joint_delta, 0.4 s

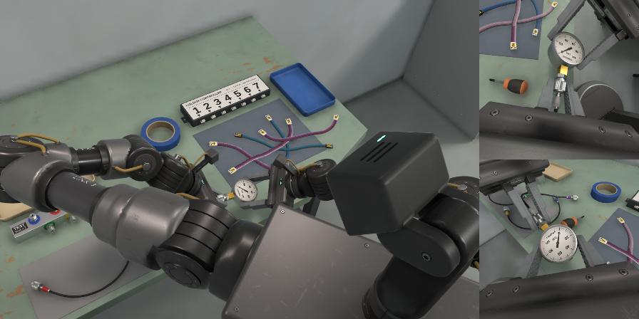R joints 73 -19 -118 58 -9 17 -116, 438 317 98, -17 82 -55, 94 30 16, 62. L joints 1 81 -33 127 -31 -16 -111, 386 369 98, 44 -40 -80, -66 -75 2, 19. Torso joints 798. Camera -242 99 1124, 58 21 -78, 41 -91 6

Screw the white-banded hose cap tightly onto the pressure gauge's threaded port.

R499500502500499498505490 L457497490547586368390481
